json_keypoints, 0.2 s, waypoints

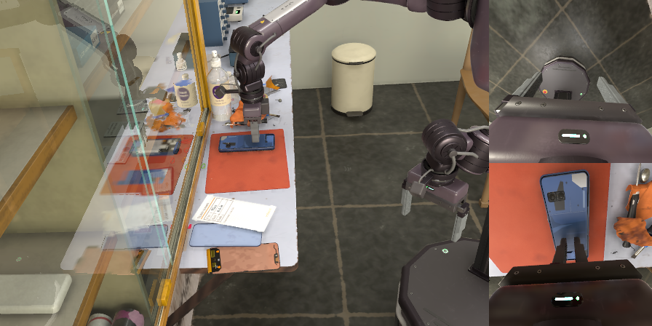R 379 -594 782, 0 0 -100, -70 -71 0, 14. L 373 -36 795, 0 0 -100, 0 -100 0, 110. Camera 1150 344 1555, -50 -65 -58, -75 66 -9
{"right": {"points": [378.5, -594.5, 902.0, 390.8, -582.0, 782.1, 366.8, -606.2, 781.9]}, "left": {"points": [373.5, -36.6, 915.1, 373.2, -101.4, 794.9, 373.3, 28.6, 795.2]}}

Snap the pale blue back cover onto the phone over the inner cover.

{"right": {"points": [379.4, -595.2, 901.9, 391.8, -583.0, 781.9, 367.8, -607.1, 781.8]}, "left": {"points": [373.2, -36.4, 915.1, 373.0, -101.3, 795.0, 373.1, 28.7, 795.1]}}
